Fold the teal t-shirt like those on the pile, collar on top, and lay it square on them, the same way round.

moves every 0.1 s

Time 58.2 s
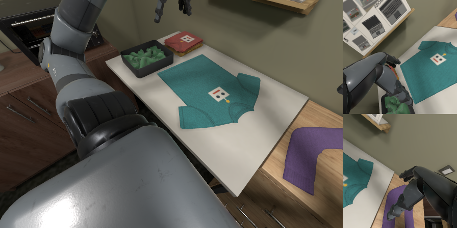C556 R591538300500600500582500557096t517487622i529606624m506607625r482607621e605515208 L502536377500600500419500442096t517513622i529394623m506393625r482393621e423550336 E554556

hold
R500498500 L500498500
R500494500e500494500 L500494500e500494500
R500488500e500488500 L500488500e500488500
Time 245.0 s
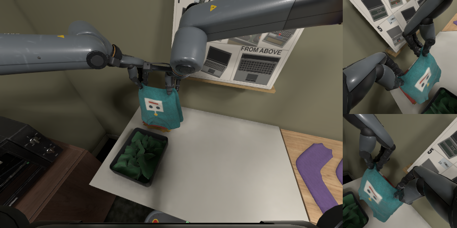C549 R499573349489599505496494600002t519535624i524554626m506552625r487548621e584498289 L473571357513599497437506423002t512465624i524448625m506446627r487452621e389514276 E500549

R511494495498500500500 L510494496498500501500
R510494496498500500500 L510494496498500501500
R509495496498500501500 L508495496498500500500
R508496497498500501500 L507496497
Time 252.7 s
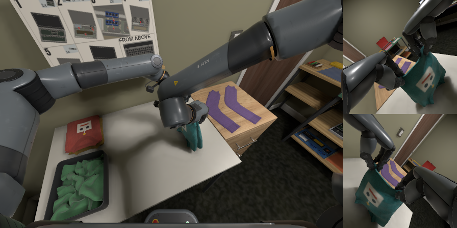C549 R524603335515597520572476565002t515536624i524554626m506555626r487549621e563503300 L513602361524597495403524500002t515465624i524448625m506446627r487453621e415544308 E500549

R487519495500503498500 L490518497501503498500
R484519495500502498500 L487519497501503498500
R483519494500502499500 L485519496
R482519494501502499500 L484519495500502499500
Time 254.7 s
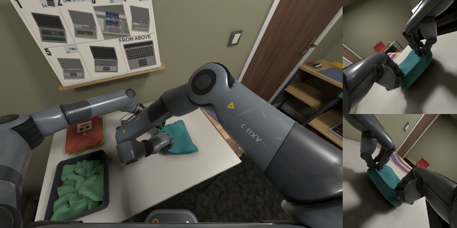C549 R492640326526594520575467558002t515536623i524554626m506555626r487549621e522542306 L484639353532595496406533509002t515465624i524448625m506446627r487453621e400567295 E500549

R489512497e499524499 L489512497e498504497
R490512498e500525499 L489512497
R490511497501500499500e499522497 L490511498
R491510497e497521496 L490510498
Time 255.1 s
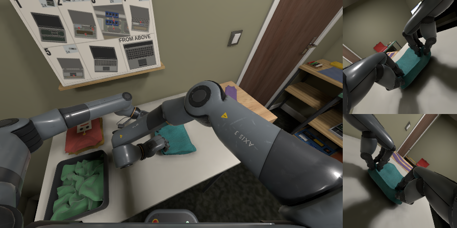C549 R487645325527594521575466557002t515536623i524554626m506555626r487549621e521552305 L479645352533594496406534510002t515465624i524448625m506446627r487453621e399568293 E500549

R491509497e498518496 L491509497
R491509498e498516496 L491509497500500499500
R492508498e498513496 L492508498
R493507498e497511496 L493507499
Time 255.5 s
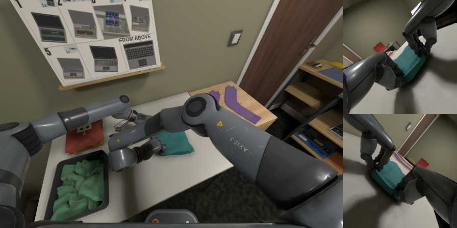C549 R483649324527594521575466557002t515536623i524554626m506555626r487549621e520559303 L475648351534594496407535510002t515465624i524448625m506446627r487453621e398570291 E500549

R496504499e500507498 L495504500
R499502500e500503499
hold
hold
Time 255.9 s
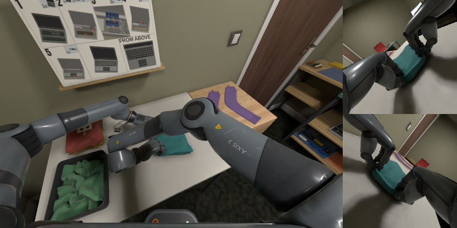C549 R482650324527594522574466557002t515536623i524554626m506555626r487549621e519561303 L474649351535594496407535510002t515465624i524448625m506446627r487453621e398571291 E500549

hold
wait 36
Rt506533484i498477489m500488493r500501500 Lt506465484i498522490m500514492r500498500
Rt504516494i499493496m500500497r499509501 L499502500t504483493i500506496m500501496r499489501
Rt502492500i501513500m500514499r499517501e503504501 Lt502507499i501486500m500488499r498479501
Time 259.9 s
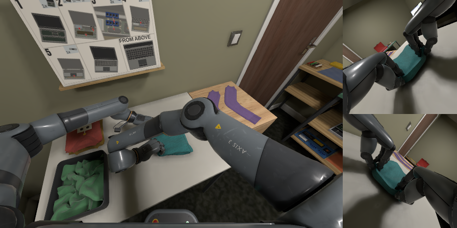C549 R482650324527594522574466557003t515537623i524555626m506556626r487552621e519561302 L474649351535594496407535510003t515465624i524447626m506445627r487449621e398571291 E500549

Rt502481501i502516499m500519500r498519500 Lt502518500i502480500m500481498r498477501
Rt501479500i502520498m500518499 Lt501520500i502481499m500482498r499486499
Rt500486500m500509500r499509499 Li501486499m500488499r499491499
Rt500495500i501506500r499506499 Lt500506500i501495499m500496500
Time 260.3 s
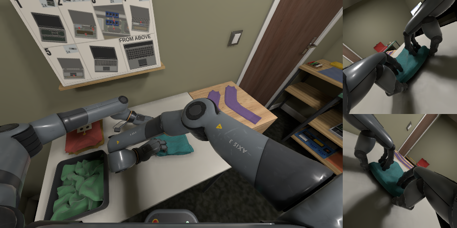C549 R482650323527594521574466557040t517519623i526575624m506576625r485571621e520562303 L474649351534594496407535510038t517480623i526426625m506425624r485428621e398571291 E500549

Rm500499500 Lt500504501i500499500
R499500500 Li500501500
Ri500499500e502504500 L499501499
R498500500 L498501499
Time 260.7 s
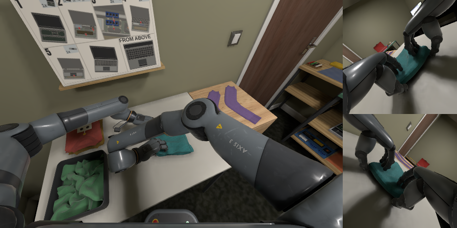C549 R482650324527594521574466557041t517518624i526576625m506575625r485575621e521562303 L474649351534594496407534510040t517481623i526424625m506424625r485425621e398571291 E500549

R498500500e501507499 L498501499
R497500499e502507499 L497500499t500504500
R497499499e501507499 L496500499
R496499499e501505499 L496499498
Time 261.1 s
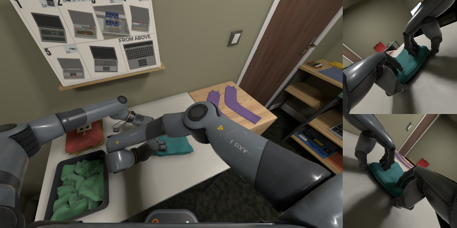C549 R481650323527594521574466557041t517518624i526575625m506575625r485575621e521565302 L473649350534594496407534510041t517482623i526425625m506424625r485425621e397570291 E500549

R497499498t500501500e501505499 L496499498
R496498498500499499500e500505498 L496499499t500501500
R495498498500497499500e500504498 L495498499t500498500
R494499498500496500500e500504499 L494498498
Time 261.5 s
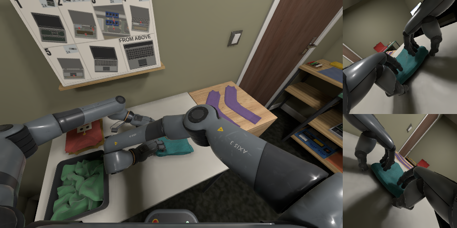C549 R479649323527594522573465559041t517518624i526575625m506575625r485575621e522567301 L470648350534594496407534510043t517484623i526425625m506424625r485425621e396570290 E500549

R492499497500496500500e499503498 L493498497
R491498497500496500500e499502498 L492498497
R491497497500496500500e498503498 L490497497t500499500
R491497496500496500500e499503498 L490497497
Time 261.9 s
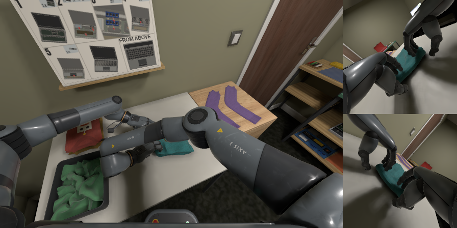C549 R475648322526594523569465563041t517518624i526575625m506575625r485575621e521568301 L467647348534594496407534510041t517482623i526425625m506424625r485425621e394569288 E500549

R491496496500495500500e498503498 L490496497
R491495496500494500500e502500500 L490494497
R491492496500493500500e503502501 L488491497
R493488496500492500500e505499503 L488488498
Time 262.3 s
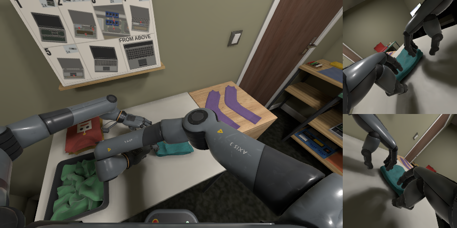C549 R471646320524594525564466569041t517518624i526575625m506575625r485575621e521569300 L462645347534594496407534510041t517482623i526425625m506424625r485425621e391566285 E500549

R495486496500492501500e506493506 L491486499500499501500
R499484496499490501500e509488509 L495484501500498502500
R503483497497488501500 L499483502500496504500
R507482497497486501500 L502482503500494505500
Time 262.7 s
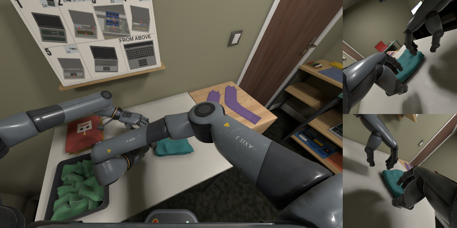C549 R470639319518595526553468579041t517518624i526575625m506575625r485575621e526564304 L459638348531595497405531507041t517482623i526425625m506424625r485425621e388561283 E500549

R511481496497485502500e519470515 L503481503500494506500
R514479496496485502500e519462514 L504479504500494506500
R516477496496487501500e520458512 L504479504500494506500
R518477496496488501500e522461509 L506478505500495505500
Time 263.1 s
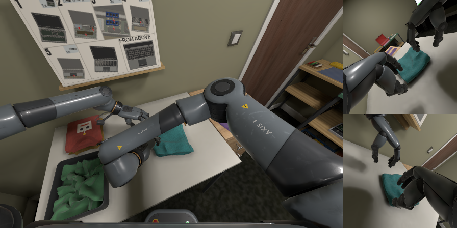C549 R475630317510596525535473590040t517518624i526575625m506575625r485575621e534549310 L460630349523597500403523498041t517482623i526425625m506424625r485425621e385553283 E500549

R519477496497487501500e524461506 L507478505500495505500
R521478497497488501500e525459503 L509478506500495505500
R522477497497489501500 L509478506500495505500
R518482497498492500500 L508483505500497503500
